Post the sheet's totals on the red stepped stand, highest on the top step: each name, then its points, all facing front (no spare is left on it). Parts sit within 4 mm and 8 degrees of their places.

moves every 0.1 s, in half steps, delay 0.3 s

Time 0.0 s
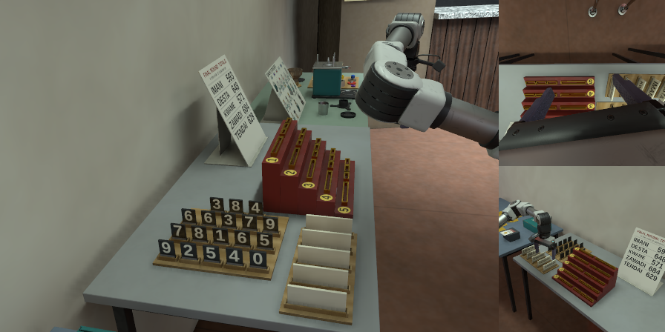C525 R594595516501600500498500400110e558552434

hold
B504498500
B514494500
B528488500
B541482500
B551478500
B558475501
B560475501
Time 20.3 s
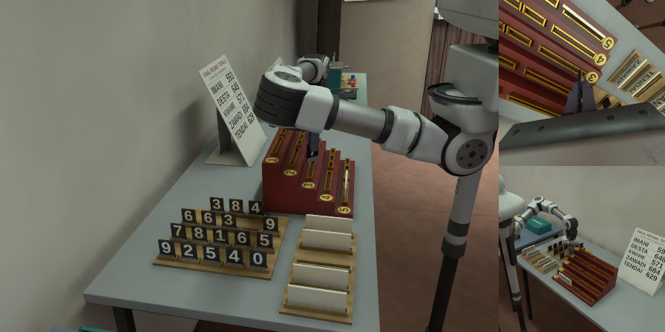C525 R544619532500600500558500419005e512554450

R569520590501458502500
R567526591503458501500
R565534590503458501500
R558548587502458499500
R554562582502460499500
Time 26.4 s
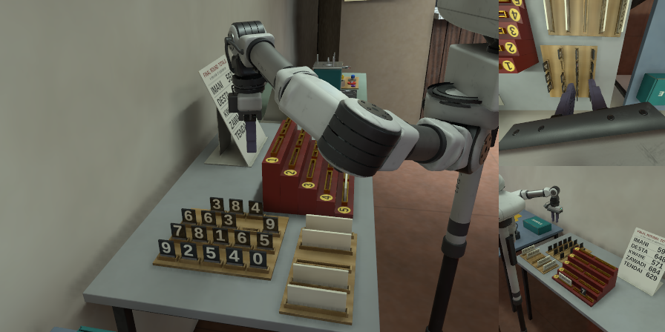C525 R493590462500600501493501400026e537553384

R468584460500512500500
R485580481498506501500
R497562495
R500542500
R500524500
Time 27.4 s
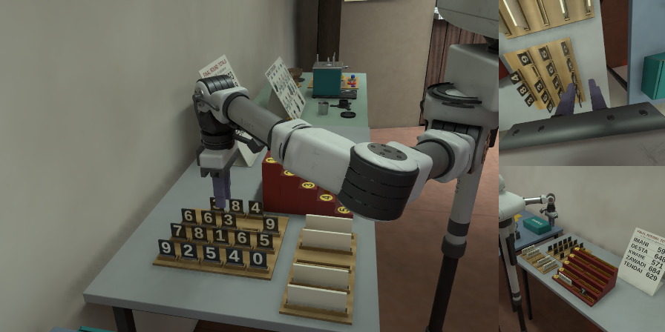C525 R481612445500600500476500403026e539567377

R529520534
R546534557
R555544568
R561554571
R560564569
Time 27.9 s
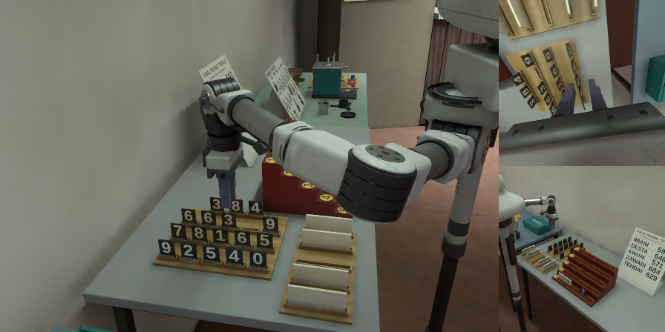C525 R487617453500600500476500403026e538568378

R555578565
R548586556
R535584538
R522576522
R510558510
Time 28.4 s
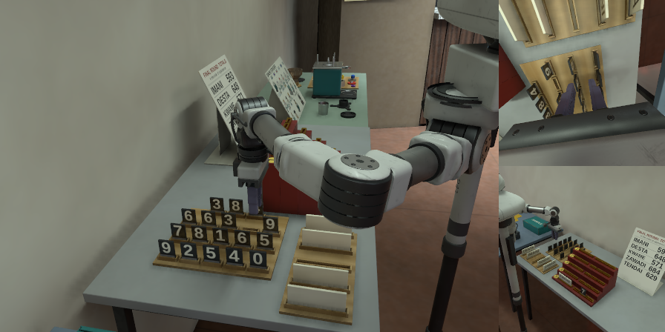C525 R500633468500600499476499403026e532574383

R505540504
R500524500
R499514498
hold
hold
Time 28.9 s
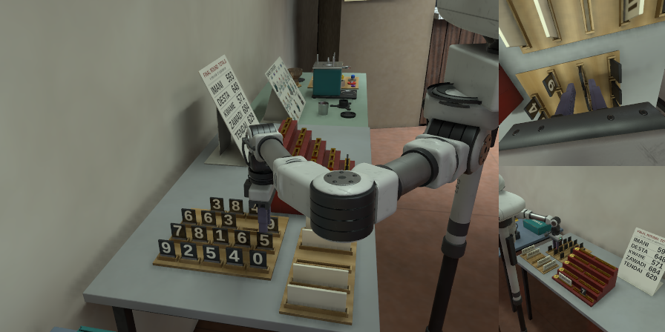C525 R503646471500600500476500403026e530580385

hold
R498514501
R497526499500500500489
R497534499
R500532500
R501524502
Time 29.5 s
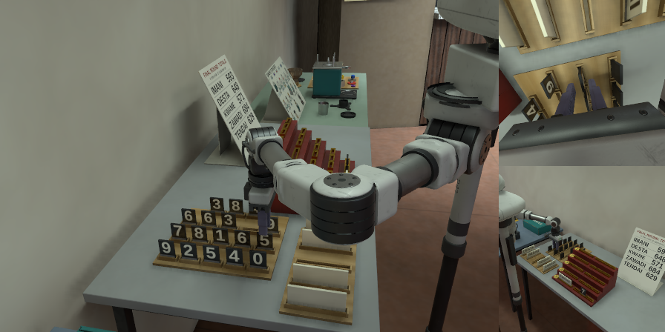C525 R503650471500600500476500403026e530582385

R500514500
R500506500
hold
R500500500
R500500500500502500485
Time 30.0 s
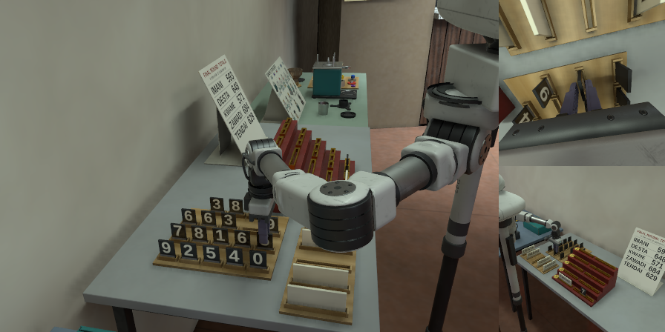C525 R503655471500600500476500403015e530585385

hold
R500500500
hold
hold
hold
